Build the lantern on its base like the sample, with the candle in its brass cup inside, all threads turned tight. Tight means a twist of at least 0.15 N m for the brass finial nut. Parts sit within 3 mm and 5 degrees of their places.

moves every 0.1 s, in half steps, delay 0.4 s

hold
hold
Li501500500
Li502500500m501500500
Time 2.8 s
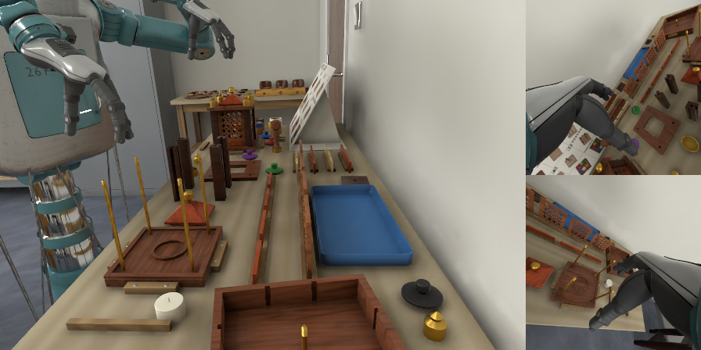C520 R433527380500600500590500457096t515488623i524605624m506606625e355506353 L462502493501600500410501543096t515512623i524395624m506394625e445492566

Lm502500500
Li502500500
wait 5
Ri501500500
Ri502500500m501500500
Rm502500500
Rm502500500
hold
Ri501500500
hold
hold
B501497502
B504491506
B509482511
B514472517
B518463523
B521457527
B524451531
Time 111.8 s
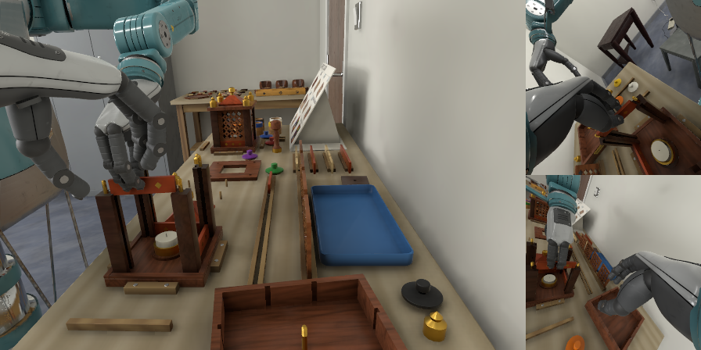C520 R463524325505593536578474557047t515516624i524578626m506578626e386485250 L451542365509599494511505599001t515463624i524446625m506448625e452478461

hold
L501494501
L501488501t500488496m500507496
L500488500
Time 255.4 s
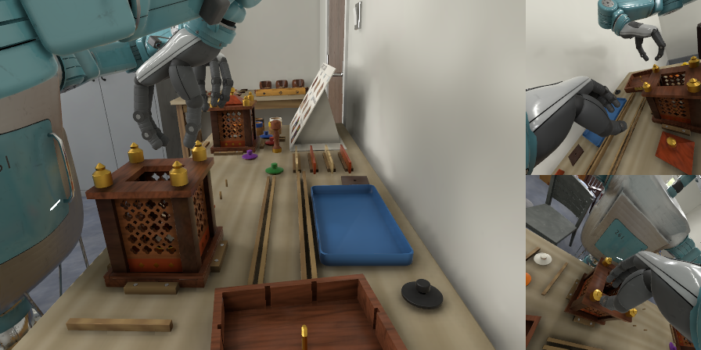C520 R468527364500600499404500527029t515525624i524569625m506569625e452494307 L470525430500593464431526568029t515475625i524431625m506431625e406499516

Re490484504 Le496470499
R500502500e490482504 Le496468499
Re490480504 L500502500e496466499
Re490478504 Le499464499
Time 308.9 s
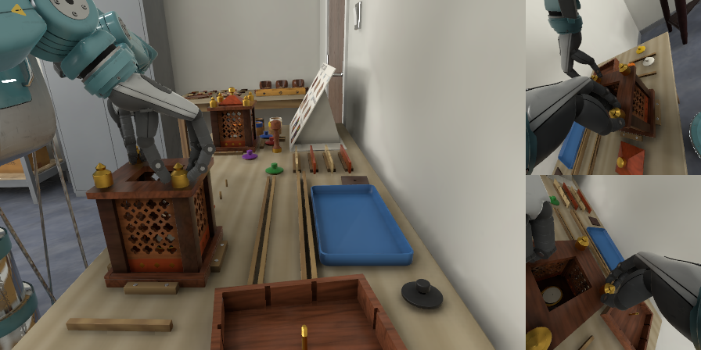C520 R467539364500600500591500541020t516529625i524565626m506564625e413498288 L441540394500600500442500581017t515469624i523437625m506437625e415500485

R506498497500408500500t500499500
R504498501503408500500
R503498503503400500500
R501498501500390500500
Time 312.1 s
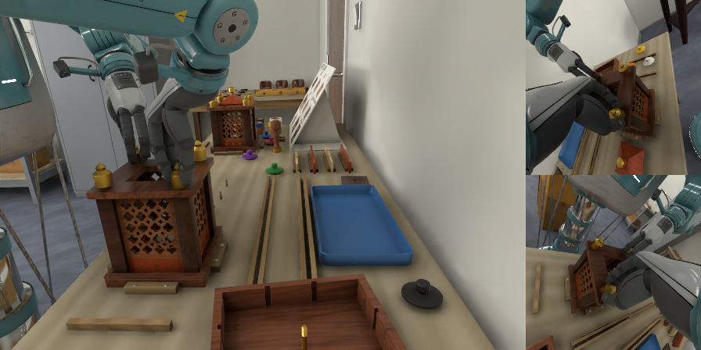C520 R468539364500600500436501577017t515531624i524563625m506564625e433478303 L441540394500600500442500581016t514469624i524438625m506437625e415500485

R500500500500532500500t501514495i499491497m499493497
R501500499500532500500t501511497i499493498m500495498
R501500499500532500500
R501500499500534500500
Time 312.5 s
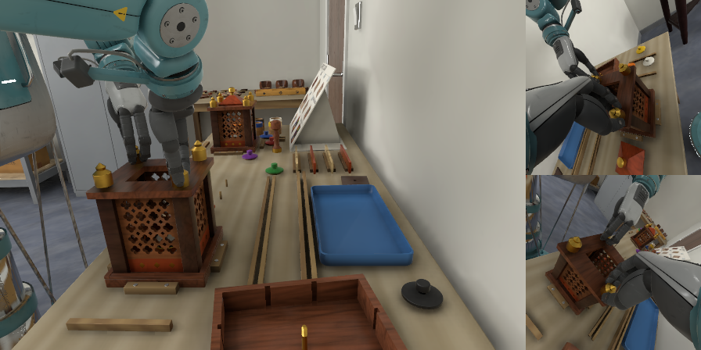C520 R468539364500600500484500599017t515531624i524563625m506564625e427479289 L441540394500600500442500581016t515469624i524438625m506437625e415500485

R500500500500552500500t502513496i498492498m500493498
R500500500500572500500t502514495i498492497m499493497e471528478
R499500501500588500500t502517495i498490497m499492497e455568494
R500500500500602500500t502517494e446598516
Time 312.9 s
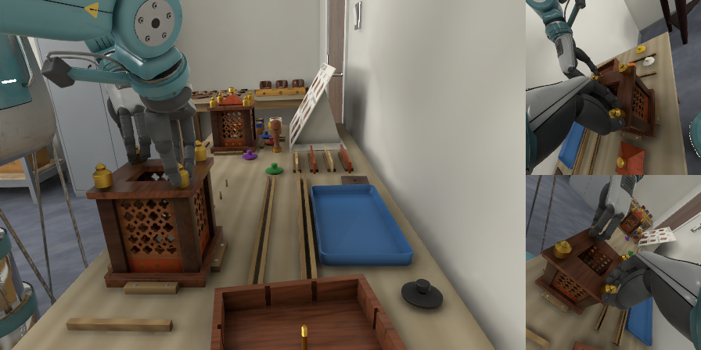C520 R467539364500600500507500600017t515531624i524563626m506564625e425479285 L441540394500600500442500581016t515469624i524438625m506437625e415500485

R501500499500610500500m500492497
R501500499500600500500
R501498499499578499500
R501498499499544499500
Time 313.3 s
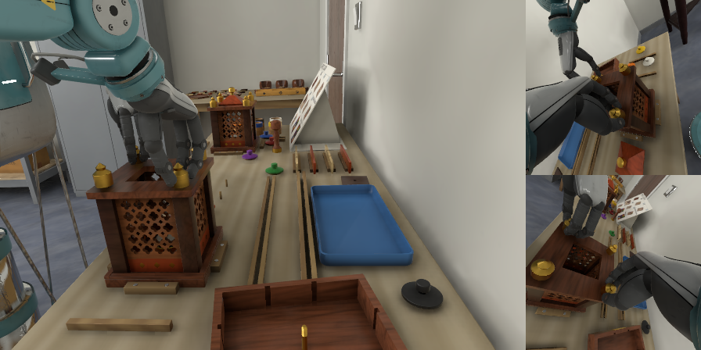C520 R467539364500600500551500586017t515531624i524563625m506564625e419485281 L441540394500600500442500581016t515469624i524438625m506437625e415500485

hold
hold
R501498499500494500500t501515495i498491497
R501498499500490500500t501507498i499496499m500497499
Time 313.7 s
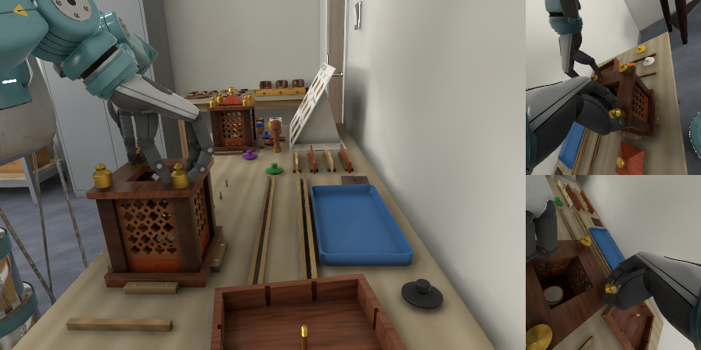C520 R467539364500600500594500535017t515531624i524563626m506564625e413499289 L441540394500600500442500581016t515469624i524438625m506437625e415500485

R503498497500478500500t500499500i500501500m500501500
R501500499500462500500
R501502499499428501500t499499500i500502500m500502500
R499502499499400501500t499499500i500502500m500503500
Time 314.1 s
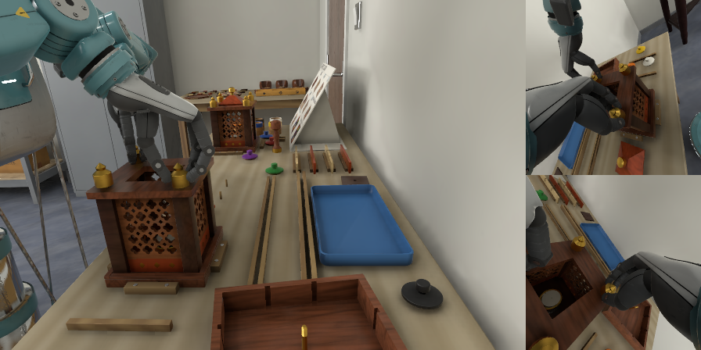C520 R467539364500600500596500529017t515531624i524563626m506564625e413500290 L441540394500600500442500581016t515469624i524438625m506437625e415500485

R500500500500394500500t499498500i500502500m500503500e537418466
R500498500503400500500e551406484
R504498496501406501500i500501500e551424506
R506498497501408501500t500499500i500501500
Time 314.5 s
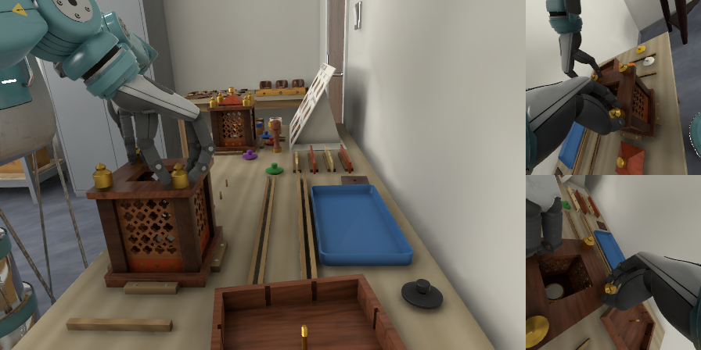C520 R467539364500600499584501555021t516529624i524565626m506565625e414496286 L441540394500600500442500581016t515469624i524438625m506437625e415500485

R504498501501408501500t500499500 Li497510497
R500498503501400501500
R501498501501390499500t500499500
R501500501501384499500
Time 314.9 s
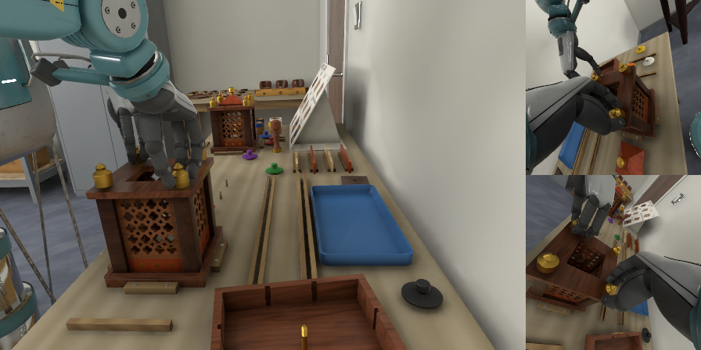C520 R467540363500600499527501596025t515528624i524567626m506568625e422480282 L441540394500600500442500581016t515469624i524438625m506437625e415500485

R501500501500382500500e545476621
R500500503499382501500
R501498501499384499500
R500500500499396499500
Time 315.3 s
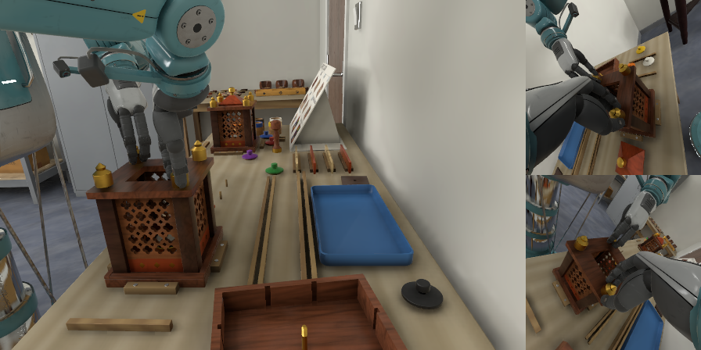C520 R468539363500600500458500591026t515527624i524568626m506568625e430480296 L441540394500600500442500581017t515469624i523437625m506437625e415500485

R501500499496414499500
R501502499496448499500
hold
hold
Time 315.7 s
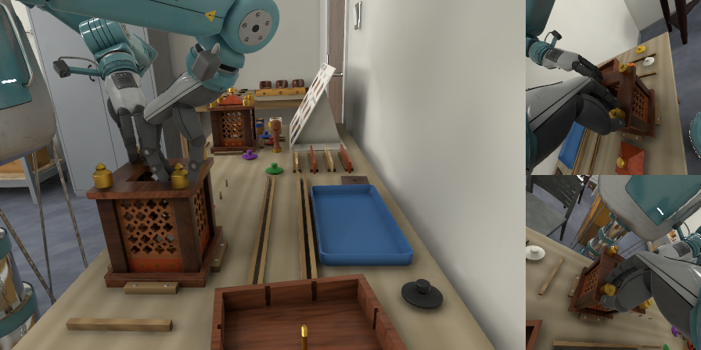C520 R468539364500600501404499529026t515526624i524568626m506568625e438475321 L441540394500600500442500582017t515469624i523437625m506437625e415500485

hold
R500500500500500500500
hold
hold
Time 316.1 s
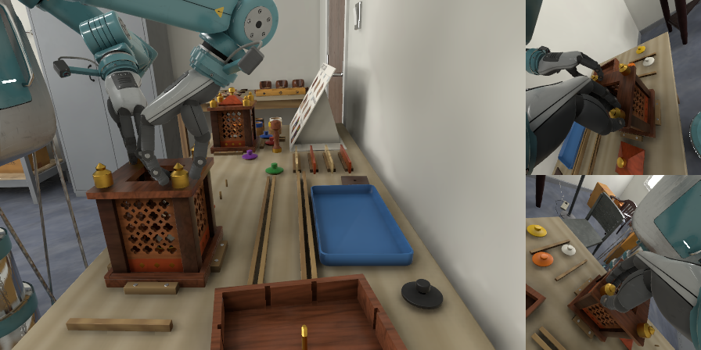C520 R468539364500600500401500489026t515526624i524568626m506568625e438474332 L441540394500600500442500581017t515469624i523437625m506437625e415500485

R500500500500504500500t500504500i500493499m500495500
R500498500500510500500
R500500500500522500500
R500502500500536500500t500499500i499500500m500495500
R500502500500568500500t501506499i499498500m500497499e499506436
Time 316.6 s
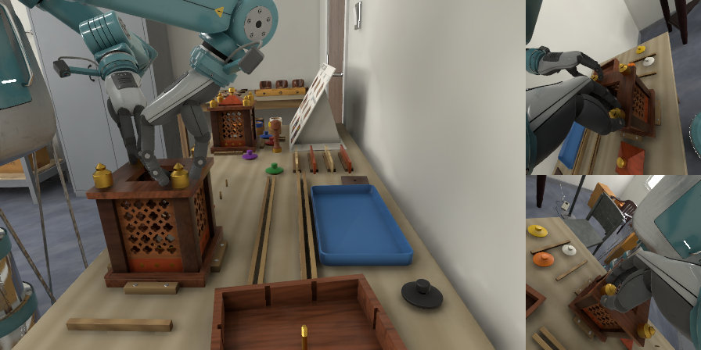C520 R468539364500600500401500489026t515527624i524568626m506568625e438474332 L441540394500600500442500581017t515469624i523437625m506437625e415500485

R500502500501598499500t502513496i499494498m500494497
R501500499500614500500t503520494i499490497m499492496
R501500499500618500500t503518494e469520374
R501500499500620500500t503518495i498490497m499491497
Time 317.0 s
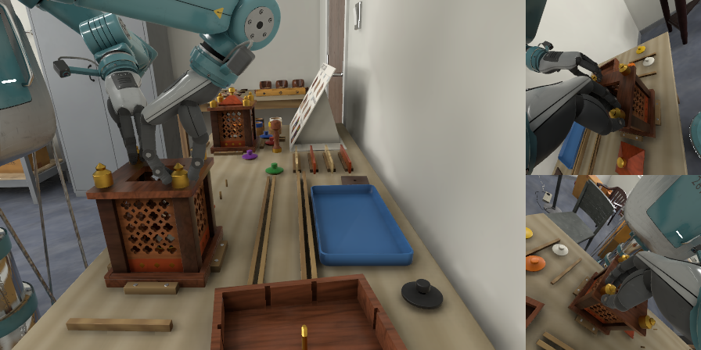C520 R468539364500600500400500510020t514528624i524563625m506564626e438474328 L441540394500600500442500581017t515469624i523437625m506437625e415500485

R500500497503618500500
R500500497503610500500i498489497
R500500497501604499500e460492425
R499500499500598500500
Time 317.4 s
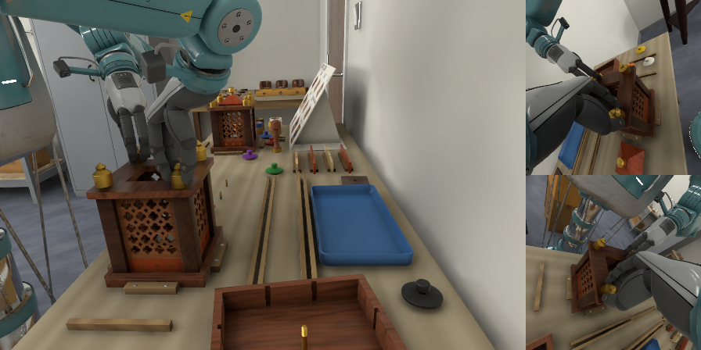C520 R468539364500600499438501578017t514531624i525562625m506563625e435478306 L441540394500600500442500581017t515469624i523437625m506437625e415500485

R497500500501592499500e462522461
R499500501501592499500e452566482
R500502500500602500500e445598509
R501500499500610500500
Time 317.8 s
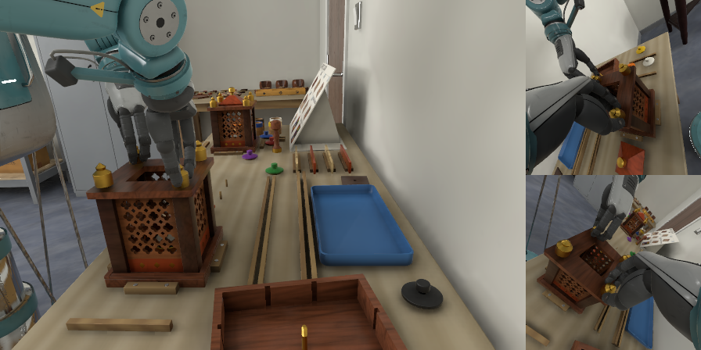C520 R468539364500600499510501599017t514532624i525563626m506563625e426479286 L441540394500600500442500581017t515469624i523437625m506437625e415500485

R501500499500602497500t505516495i497491497
R501500499500584497500
R501498499500550497500t506515495
R503498497499520499500t507515495
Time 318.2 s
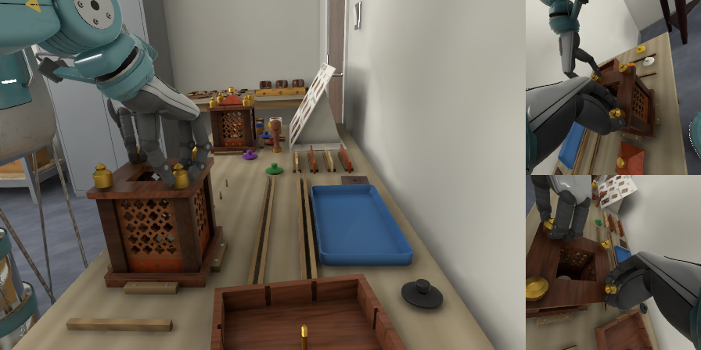C520 R467539364499600500571501571016t512531624i525562626m506564625e417489282 L441540394500600500442500581017t515469624i523437625m506437625e415500485

R500500500500500500500m500492496 L500500500
Rt508515496
hold
hold
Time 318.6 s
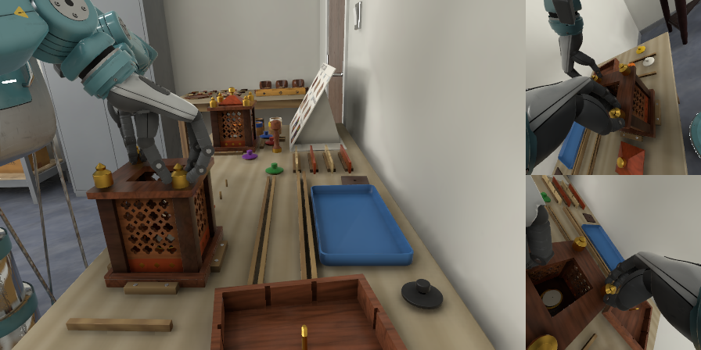C520 R467539364500600501596500529016t511531624i524562626m506563625e413500290 L441540394500600500442500581017t515469624i523437625m506437625e415500485

hold
Rm500493498
R500498500500496500500t504507499i499496499m500497499 L500498500500496500500t501492498i499505499m500504499
R500498500500490500500t500499500i500501500m500500499 L500498500500490500500t500501500i500499500m500499500
R501500499500480500500m500501500 L500498500500478500500
R500500497499466501500t500498500i500502500m500502500 L501498499500468500500t500501500i500498500m500498500
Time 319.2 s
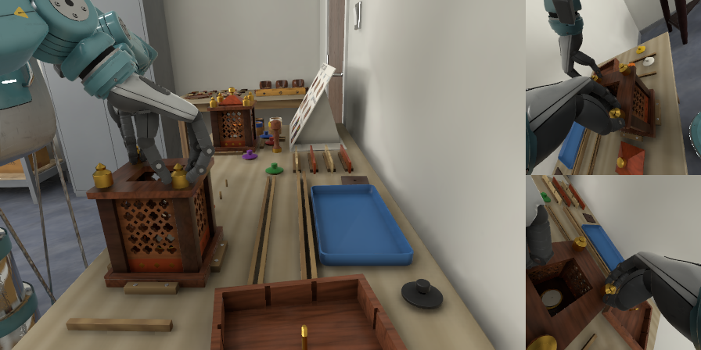C520 R467539364500600501595500530016t512531624i524562626m506563625e413500290 L441540394500600500442500581017t515469624i523437625m506437625e415500485

R500502497499436501500i500502500m500502500 L501498499500460500500t500502500i500498500m500498500
R501502499500412500500t500497500i500503500m500504500 L501500499500458500500t500502500i500498500m500498500
R501500499501412499500 L499500499500462500500
R501498499501428499500m500501500 L500500500500470500500
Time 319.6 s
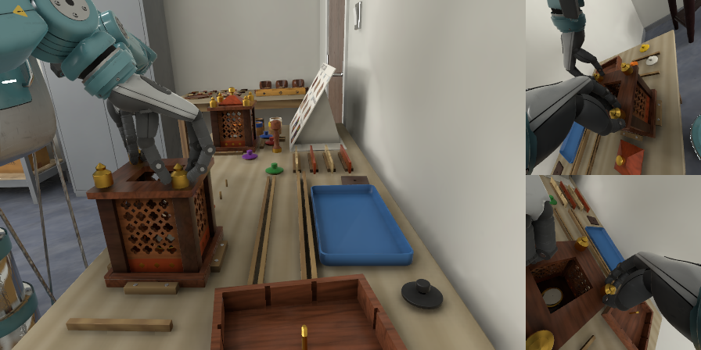C520 R467539364500600501593500537019t512529624i524563626m506564625e413499288 L441539394500600500436500577020t514471624i523435625m506436625e414501484

R500498500501458501500i500502500 L500500500500482500500t501501500
R501498501501484501500t502500500 Lm500499500
Rm501500500 Li500499500
R500500500t502500500i499500499
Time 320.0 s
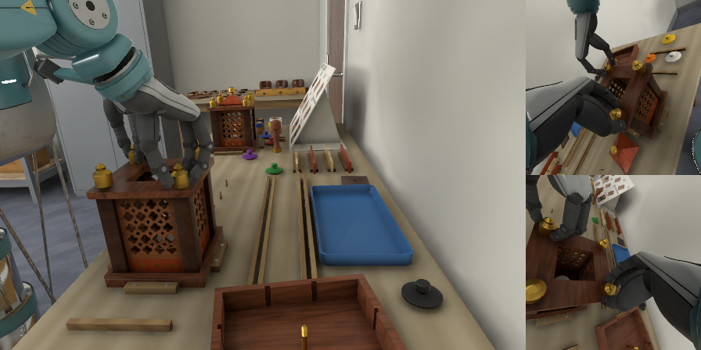C520 R467540364500600500561500579025t512527624i525566626m506567625e416491282 L442539394500600500417500556024t514473624i523433625m506434625e412507479

hold
Rt501500500
Rt501503500i500498500m500498500 Lt500497500i500503500m500503500
Rt501508500i500492500m500492500 L500498500t500492500i500508500m500508500
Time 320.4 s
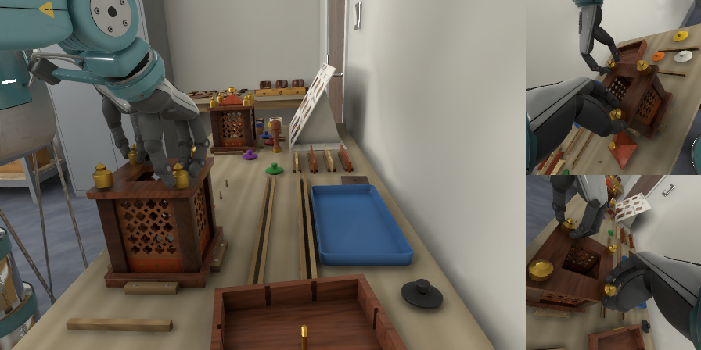C520 R468539364500600500545500589027t514526624i524568626m506567625e418488282 L441539394500600500413500549026t515474624i523433625m506433625e411509477

Rt501503500i500500501m500499500 Lt500497500i500501500m500501500
R499500499t501512497i499496499m499495498 L501498501t501488497i500504499m500504498
Rt502522492i498492497m499491496 Lt502478492i499509496m500509495
Rt503529488i498486495m499486494 Lt503471488i498514495m500513494
Rt503527489
Rt503527489i498486495m500485494 Lt503472488i498514495m499514494
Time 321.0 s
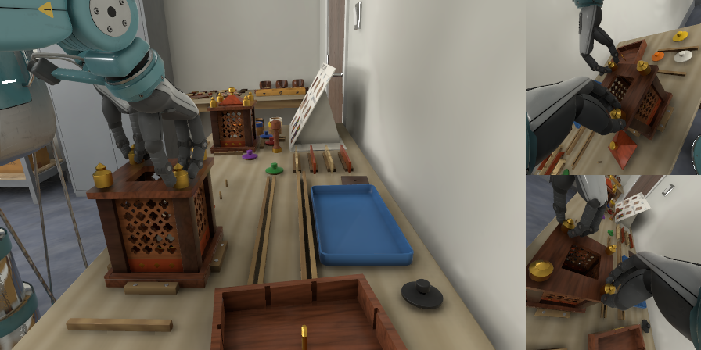C520 R468539364500600501545500589020t515529625i524564626m507564625e418488282 L441539394500600500413500549020t515471625i524436626m506436626e411509477

L503498500501502499500
L503498500500510500500
Rm499486494 L503498500500518500500
L503498500499522499500
L503498500499524499500
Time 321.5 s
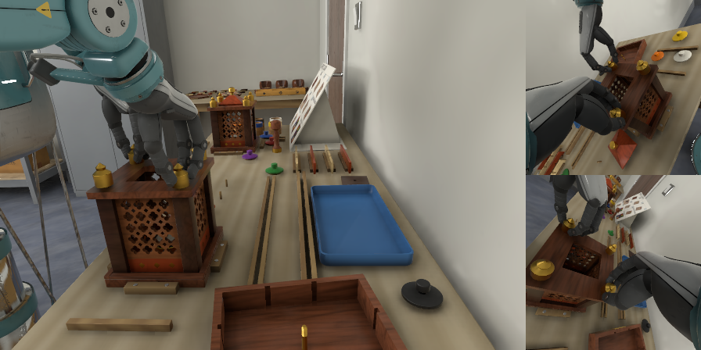C520 R467539363500600500545500589016t515533624i523564625m506563625e417488282 L441539394500600500413500549016t516468624i524437625m506437625e411509477

L503498500500524500500
L503498500500524500500
L503498500500526500500
L503498500499526499500
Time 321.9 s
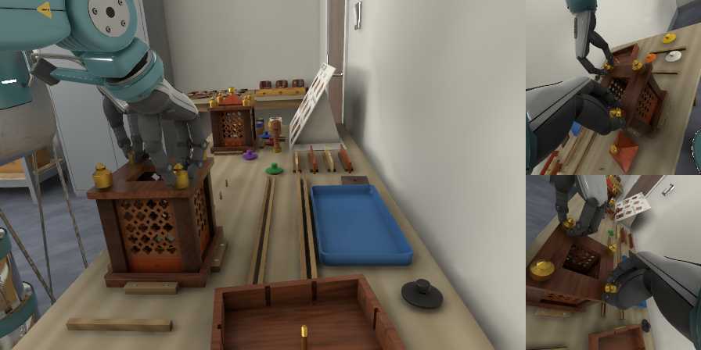C520 R467539363500600500545500589016t515532624i523564625m506563625e417488282 L441539394500600500420500560016t517468624i524437625m505437624e412507479

L503498500499524499500t501472488
L503498500500524500500
L503498500500524500500
L503496500500524500500e515476513
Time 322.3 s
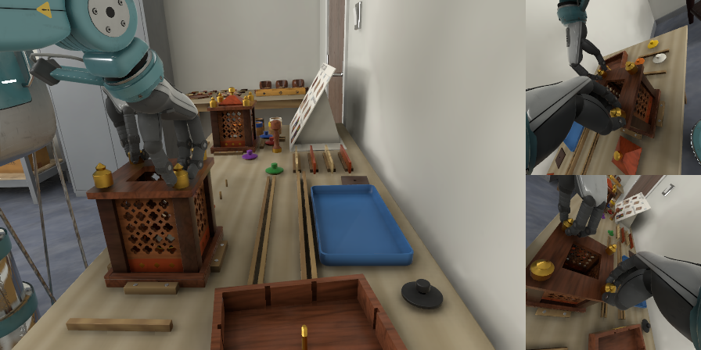C520 R467539363500600500545500589016t515532624i523564625m506563625e417488282 L441539394500600500431499573016t517468624i524437625m505437624e413503483

L503498500499524499500
L503498500497524500500
L503496500499524501500
L503496500500524500500
